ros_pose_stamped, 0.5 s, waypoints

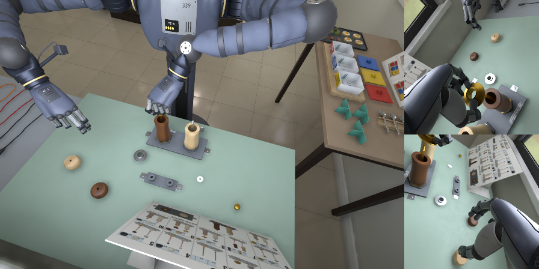R 471 -301 194, 1 0 -100, 64 77 0, 65, tips 15 7 124, 24 86 125, 6 86 125, -10 41 66, -21 39 60. L 415 -44 199, 0 0 -100, -71 71 0, 13, tips 17 -27 107, 18 -65 108, 6 -45 65, -10 -42 58, -21 -41 53. Base. Camera 847 41 711, -55 8 -83, 1 100 9
right_pose: {position: {x: 0.4708, y: -0.3013, z: 0.1938}, orientation: {x: 0.342, y: 0.940, z: 0.002, w: 0.002}}
right_gripper: {position: 0.0648}
right_thumb: {thumb_x: 0.0145, thumb_y: 0.0066, thumb_z: 0.1243}
right_index: {index_x: 0.0238, index_y: 0.0865, index_z: 0.1255}
right_middle: {middle_x: 0.0062, middle_y: 0.0864, middle_z: 0.1252}
right_ring: {ring_x: -0.0098, ring_y: 0.0407, ring_z: 0.0662}
right_little: {little_x: -0.0210, little_y: 0.0390, little_z: 0.0596}
left_pose: {position: {x: 0.4153, y: -0.0437, z: 0.1988}, orientation: {x: 0.384, y: -0.923, z: 0.002, w: 0.002}}
left_gripper: {position: 0.0129}
left_thumb: {thumb_x: 0.0169, thumb_y: -0.0269, thumb_z: 0.1067}
left_index: {index_x: 0.0180, index_y: -0.0651, index_z: 0.1077}
left_middle: {middle_x: 0.0061, middle_y: -0.0446, middle_z: 0.0654}
left_ring: {ring_x: -0.0099, ring_y: -0.0420, ring_z: 0.0578}
left_little: {little_x: -0.0213, little_y: -0.0407, little_z: 0.0528}
base: {forward: 0.0000, left: 0.0000, turn_left: 0.000}

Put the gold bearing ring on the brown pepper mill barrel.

right_gripper: {position: 0.0650}
right_thumb: {thumb_x: 0.0142, thumb_y: 0.0063, thumb_z: 0.1243}
right_index: {index_x: 0.0242, index_y: 0.0867, index_z: 0.1254}
right_middle: {middle_x: 0.0062, middle_y: 0.0866, middle_z: 0.1252}
right_ring: {ring_x: -0.0099, ring_y: 0.0407, ring_z: 0.0658}
right_little: {little_x: -0.0213, little_y: 0.0396, little_z: 0.0589}
left_pose: {position: {x: 0.4074, y: -0.0510, z: 0.1845}, orientation: {x: 0.380, y: -0.925, z: 0.000, w: 0.007}}
left_gripper: {position: 0.0094}
left_thumb: {thumb_x: 0.0170, thumb_y: -0.0288, thumb_z: 0.1053}
left_index: {index_x: 0.0187, index_y: -0.0608, index_z: 0.1059}
left_middle: {middle_x: 0.0061, middle_y: -0.0446, middle_z: 0.0652}
left_ring: {ring_x: -0.0101, ring_y: -0.0425, ring_z: 0.0572}
left_little: {little_x: -0.0211, little_y: -0.0412, little_z: 0.0524}
base: {forward: 0.0001, left: 0.0000, turn_left: 0.000}
